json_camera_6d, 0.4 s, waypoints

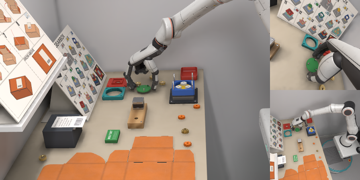R 35 -19 1945, 9 89 44, -94 -7 33, 72, tips 21 20 177, 34 113 178, 9 113 178, -14 57 93, -30 55 85. Base. Camera 1677, -9 -89 -44
{"arm": {"position": [0.035, -0.019, 1.945], "rotation": [-0.331, 0.445, -0.832, -0.940, -0.074, 0.334], "gripper": 0.072, "thumb": [0.021, 0.020, 0.177], "index": [0.034, 0.113, 0.178], "middle": [0.009, 0.113, 0.178], "ring": [-0.014, 0.057, 0.093], "little": [-0.030, 0.055, 0.085]}, "base": [0.000, 0.000, 0.000]}

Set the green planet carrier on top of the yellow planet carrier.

{"arm": {"position": [0.035, -0.018, 1.946], "rotation": [-0.331, 0.445, -0.832, -0.940, -0.075, 0.334], "gripper": 0.063, "thumb": [0.021, 0.026, 0.177], "index": [0.034, 0.108, 0.178], "middle": [0.009, 0.108, 0.178], "ring": [-0.014, 0.057, 0.093], "little": [-0.030, 0.055, 0.085]}, "base": [0.000, 0.000, 0.000]}
